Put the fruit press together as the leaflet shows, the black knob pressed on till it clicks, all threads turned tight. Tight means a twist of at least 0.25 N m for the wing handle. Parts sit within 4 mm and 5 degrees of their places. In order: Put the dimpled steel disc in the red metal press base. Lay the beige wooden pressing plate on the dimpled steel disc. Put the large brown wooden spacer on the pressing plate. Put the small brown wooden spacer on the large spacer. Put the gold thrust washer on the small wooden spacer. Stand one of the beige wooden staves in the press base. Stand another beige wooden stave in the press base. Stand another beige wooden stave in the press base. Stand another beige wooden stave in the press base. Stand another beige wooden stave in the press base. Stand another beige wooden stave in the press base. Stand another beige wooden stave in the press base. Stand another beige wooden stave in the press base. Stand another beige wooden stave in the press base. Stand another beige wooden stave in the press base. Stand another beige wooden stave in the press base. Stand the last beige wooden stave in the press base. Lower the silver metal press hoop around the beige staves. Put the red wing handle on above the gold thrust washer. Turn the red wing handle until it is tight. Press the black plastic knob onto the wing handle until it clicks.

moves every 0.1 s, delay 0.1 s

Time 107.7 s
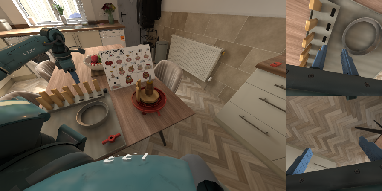C542 R612544265500600500409500542110e618503191 L405579369501600501554500416033e382540299 E526543

Re500501500 L449512493500507501500e493507483
L455521493500506501500
L464530495500505500500
L477540496500503500500
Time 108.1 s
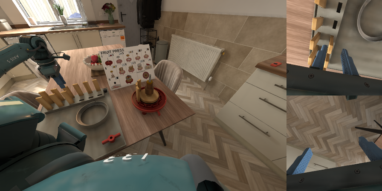C542 R612543265500600500409500542110e618503191 L384586366500600501545501411033e378542292 E526543

L491543499
L498535499
L500522500
L500510500
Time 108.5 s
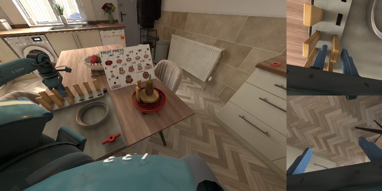C542 R612543265500600500409500542110e618503191 L379603366501600501543500410033e378542290 E526543

L500503500
hold
hold
L500500500500500500467
hold
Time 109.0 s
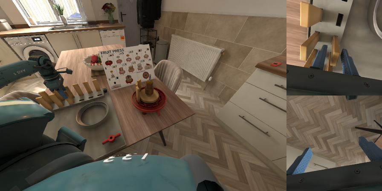C542 R612543265500600500409500542110e618503191 L380604366501600501544501410033e378542290 E526543

hold
hold
hold
hold
